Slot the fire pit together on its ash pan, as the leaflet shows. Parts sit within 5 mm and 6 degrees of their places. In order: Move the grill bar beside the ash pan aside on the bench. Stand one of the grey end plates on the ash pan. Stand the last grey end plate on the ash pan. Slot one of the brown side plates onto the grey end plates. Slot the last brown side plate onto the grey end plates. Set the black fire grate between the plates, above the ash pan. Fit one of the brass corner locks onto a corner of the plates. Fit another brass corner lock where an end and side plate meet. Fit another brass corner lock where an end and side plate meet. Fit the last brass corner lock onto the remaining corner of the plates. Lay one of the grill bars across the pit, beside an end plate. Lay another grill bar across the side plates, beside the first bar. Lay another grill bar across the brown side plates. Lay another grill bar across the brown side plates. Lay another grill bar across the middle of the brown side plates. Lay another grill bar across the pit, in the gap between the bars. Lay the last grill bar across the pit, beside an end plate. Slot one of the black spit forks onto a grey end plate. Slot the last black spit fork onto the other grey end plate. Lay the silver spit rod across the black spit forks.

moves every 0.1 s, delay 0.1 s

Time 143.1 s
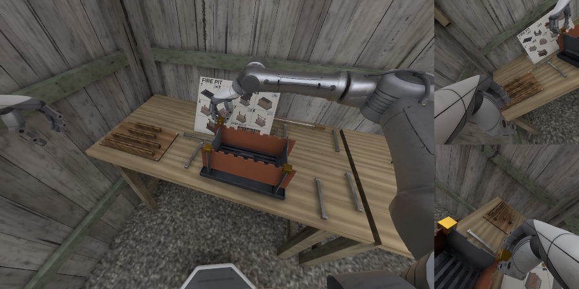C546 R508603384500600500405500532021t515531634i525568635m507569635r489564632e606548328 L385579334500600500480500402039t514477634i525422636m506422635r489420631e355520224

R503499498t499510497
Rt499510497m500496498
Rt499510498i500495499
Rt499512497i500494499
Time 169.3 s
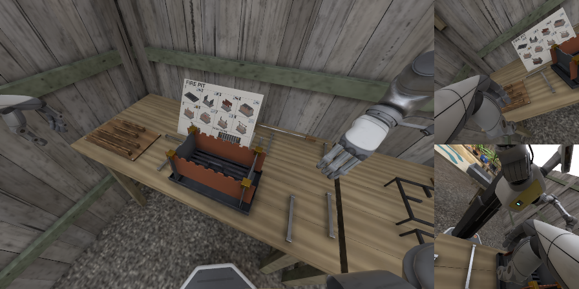C546 R584593314478598502424484437041t514522634i525580635m507579635r489581632e651526263 L384579335500600500480500402039t514477634i525422636m506422635r489420631e354520222

B494502462
B496501476
hold
hold
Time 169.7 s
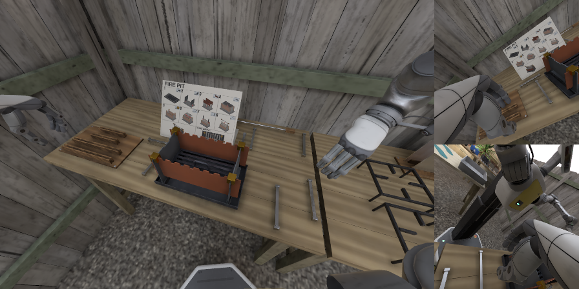C546 R584593314478598502424484437041t514522634i525580635m507579635r489581632e651526260 L384579335500600500480500402039t514477634i525422636m506422635r489420631e354520225

hold
hold
hold
hold
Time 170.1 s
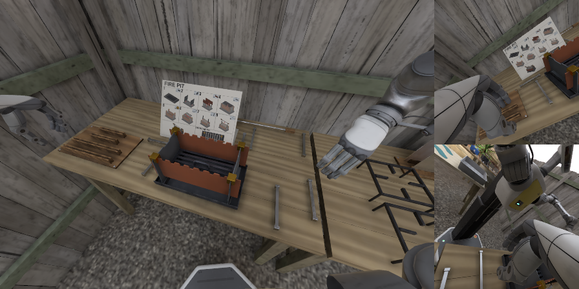C546 R584593313478598502424484437041t514522634i525580635m507579635r489581632e652526259 L385579335500600500480500402039t514477634i525422636m506422635r489420631e354520225

hold
hold
L501500500t500499500i500501500
L505505506t501496500i500504500m500504500r500504500
L510511513500501500500t500494499i500504499m500502499
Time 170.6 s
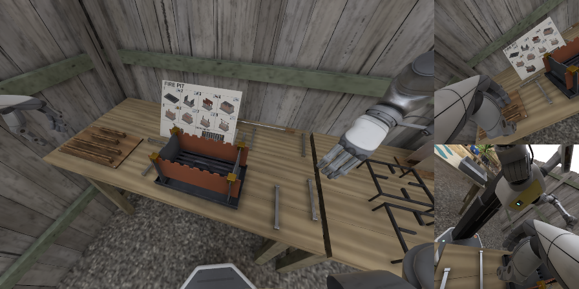C546 R584593313478598502424484437041t514522634i525580635m507579635r489581632e652526259 L385579335500600500480500402039t514477634i525422636m506422635r489420631e354520225

L515518522t500499500i500502500m500501500r500501500
L519523528500501499500t500498500i500502500m500501500r500501500
L522527531500501499500t500493499i500504500m500502500
L523528532500502499500t500499500i500501500m501500500
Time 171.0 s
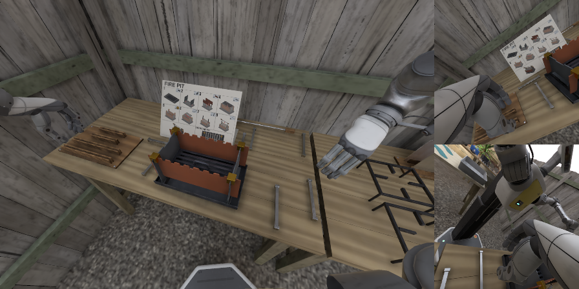C546 R584593314478598502424484437041t514522634i525580635m507579635r489581632e652526259 L391586344501600500479500402032t515473634i525425636m506424635r489423631e352524237

L524528533t500502500i500498500m500501500
L524528534501501500500
L524528534501501500500
L524528534501502499500
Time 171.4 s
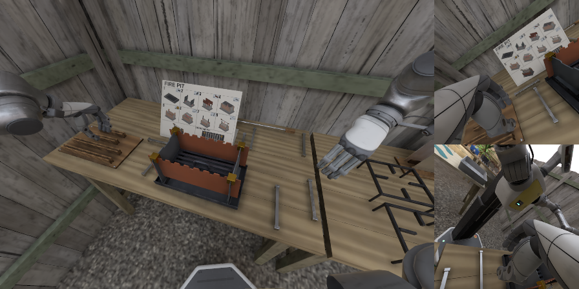C546 R584592313478598502424484437041t514522634i525580635m507579635r489581632e652526259 L401599358502600499477499403030t515472634i525426635m506425635r489424631e352534257

L524528533e511524544
L524529533501501499500
L524528534501502499500
L524528534
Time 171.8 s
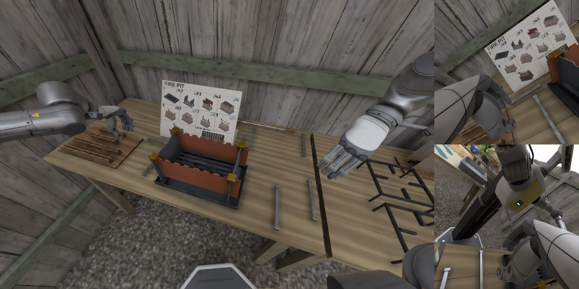C546 R584593313478598502424484437041t514522634i525580635m507579635r489581632e652526258 L411611373503600499475500403031t515473634i525425635m506426635r489424631e356544275

L524528534501501500500
L523528534501501500500
L523529534501502499500
L522530532
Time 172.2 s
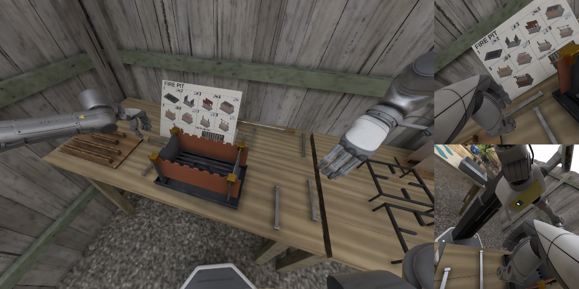C546 R584593313478598502424484437041t514522634i525580635m507579635r489581632e652526258 L422624388504600498472499404031t515473634i525425635m506426635r489424631e364555291

L517532525501501500500e524523526
L512533517e520521519
L506528509501500500500
L501522503
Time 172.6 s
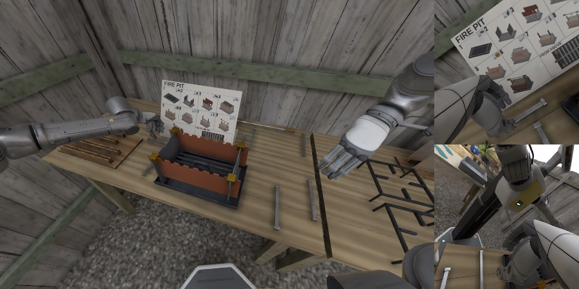C546 R584593313478598502424484437041t514522634i525580635m507579635r489581632e651526258 L430638399505600498470499404031t515473634i525425635m506426635r489424631e374565302

L498512500
hold
hold
hold
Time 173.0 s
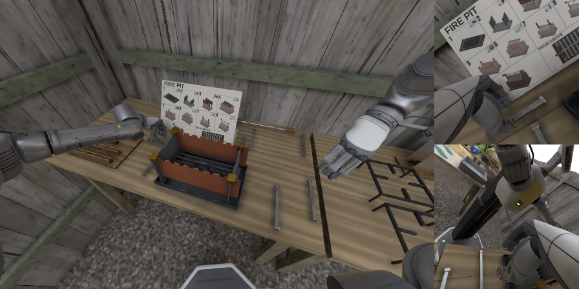C546 R584593313478598502424484437041t514522634i525580635m507579635r489581632e652526258 L430644400505600499471500404031t515473634i525425635m506426635r489424631e376569303

hold
hold
L498499499
hold
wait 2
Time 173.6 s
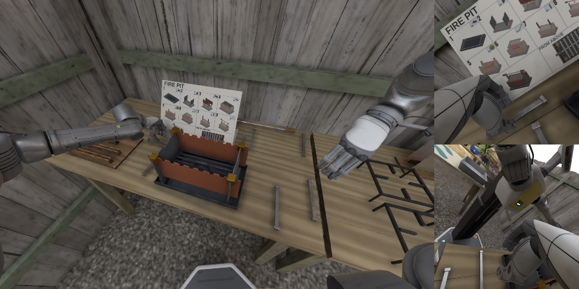C546 R584593313478598502424484437041t514522634i525580635m507579635r489581632e652526258 L430644400505600499471500404031t515473634i525425635m506426635r489424631e376569303

L498510499t500498500i500503500m500503500r500503500
L497519498500501500500t501496500i500505500m500505500r500505500
L498522498i500505500r500505500
L499518499t501496500i500505500m500505500r500505500
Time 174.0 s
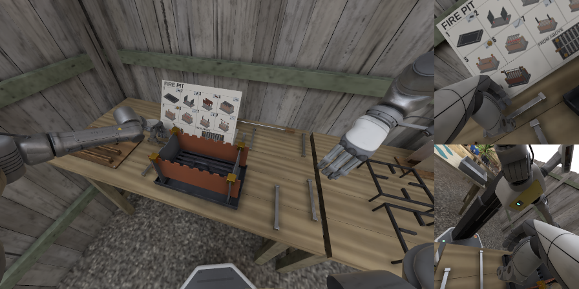C546 R584593313478598502424484437041t514522634i525580635m507579635r489581632e651526258 L429648400505600498470500405027t515471634i525428636m506428635r489427631e376571303

L500511498t500497500i500505500m500505500r500505500
L500503498t500497500i500505500m500505500r500505500
L499501498t501497501i500506500m500504501r500505500
Lt501496501i500506500m500504501r500505500
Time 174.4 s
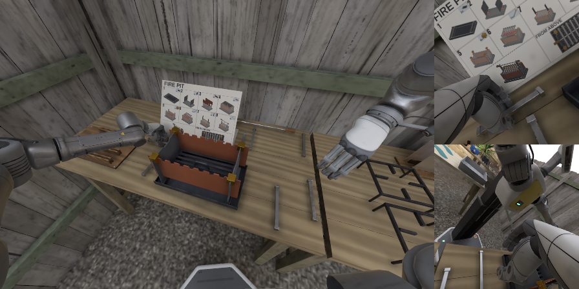C546 R584593313478598502424484437041t514522634i525580635m507579635r489581632e651526258 L429653400505600499470500405016t516467634i525434636m506435635r489434631e377575303

Lt501495500i500506500m500505500r500505500
Lt501493500i500500499m500506500r500505500
Lt501497499m500505499r500505500
Lt501491497i499505498m500501499
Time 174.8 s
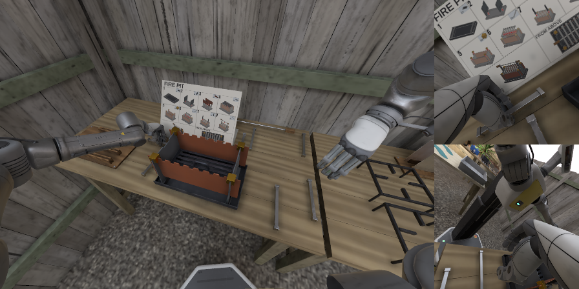C546 R584593313478598502424484437041t514522634i525580635m507579635r489581632e651526258 L429653400505600499470500405009t516465635i525439636m506439636r489439632e377575303

Lt502482493i499511497m500503497r500503499
Lt503473490i498515496m500505497r500504498
Lt503472489i498514495m500506497r500505498
Lt503472489i497514494r500504498
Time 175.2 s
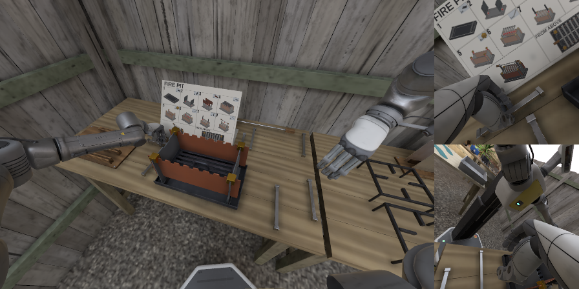C546 R584593313478598502424484437041t514522634i525580635m507579635r489581632e651526258 L429653400505600498470500405007t516464634i525441635m506440635r489441632e377575303

Lt503473490
Lt503473490
L499499499t503473490
L499489499t503473489
L500476499t503473489
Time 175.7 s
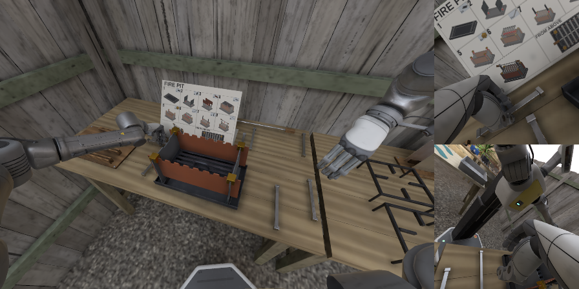C546 R584593313478598502424484437041t514522634i525580635m507579635r489581632e651526258 L429653400505600498470500405006t516463634i525441635m507440635r489441631e377575303

L500460499t503473489
L500449498t503473490i497515494e494469501
L500443499t503473490e495466501
L500442499t503473490e496466500
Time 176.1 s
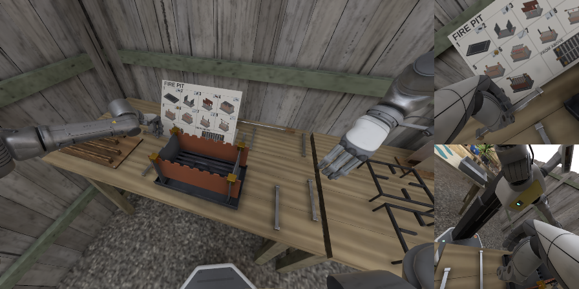C546 R584593313478598502424484437041t514522634i525580635m507579635r489581632e652526258 L429636400505600499470500405006t516463634i524440636m507440635r489442631e374566302

L500442499t503474490i498517493e497466499
L500442498t502474490
L502442496500504500500t502474490
L506446491499508500500t502474490m499505498
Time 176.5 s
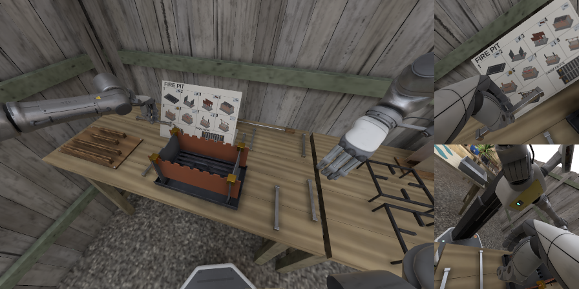C546 R584593313478598502424484437041t514522634i525580635m507579635r489581632e652526258 L429612399505600499469500405006t516463635i524440636m507440635r489442631e372552300

L509459486499513499500t502474490
L512475482500518499500t502474490
L513488481500520500500t502474490
L514496481499520500500t502474490
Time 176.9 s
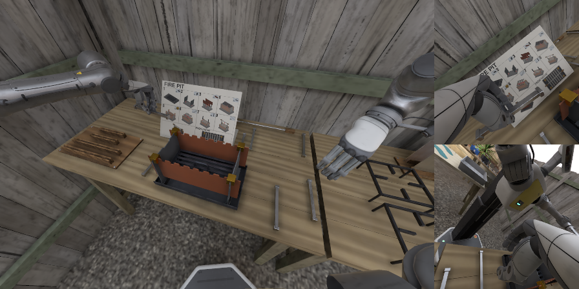C546 R584593313478598502424484437041t514522634i525580635m507579635r489581632e652526258 L433598394505600498450501414006t516463635i524440636m506440635r489442631e370544298

L514498481499519499500t502474490
L513499481499519499500t502474490
L513498480500520500500t502474490r500503499e502500502
L514499480500520500500t502474490e504502505
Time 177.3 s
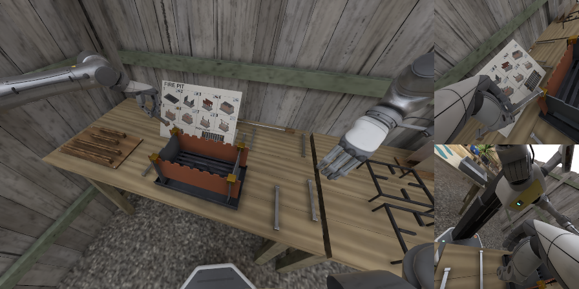C546 R584593313478598502424484437041t514522634i525580635m507579635r489581632e652526258 L439597386504600496427500431006t516463635i524440636m506440635r489442631e370543297

L514498480499520500500t502474490e504504505
L514499481499520499500t502474490e506504508
L514499481499520499500t501474490r500504498
L514499480499519500500t501474490
